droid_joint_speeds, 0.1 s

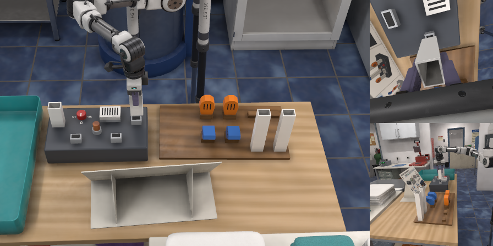R joints 73 99 -79 109 102 -97 -52, 682 -137 213, 0 1 -100, -100 1 0, 31. Torso joints 683. Base. Camera 1937 -80 1541, -65 6 -76, 6 100 3

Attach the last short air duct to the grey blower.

[0.02, -0.07, -0.06, 0.03, -0.08, 0.04, -0.01, 0.81, 0.000, 0.000, 0.000, 0.00]
